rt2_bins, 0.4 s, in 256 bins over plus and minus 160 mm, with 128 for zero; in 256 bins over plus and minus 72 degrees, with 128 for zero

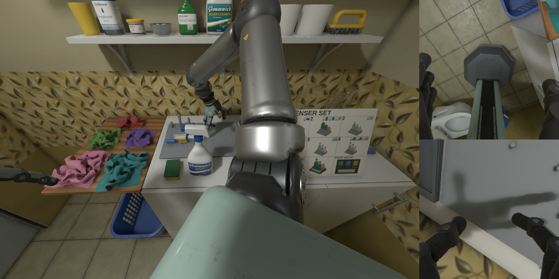R 376 -677 943, -18 -36 -91, 47 78 -41, 54, tips 0 -37 145, 23 103 129, 0 35 147, -23 98 134. L 485 29 1132, 0 0 -100, 0 -100 0, 126, tips 0 76 145, 23 -74 147, 0 -74 147, -23 -74 147. Base. Head -61 42. Camera 95 -75 1408, 36 -64 -68, -87 -49 0

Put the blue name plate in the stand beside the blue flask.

0 144 147 130 134 133 156 144 128 128 128 128 128 128 128 128 128 128 128 128 128 128 128 128 128 128 0 128 128 128 128 128 128 128 128 128 128 128 128 128 128 128 128 128
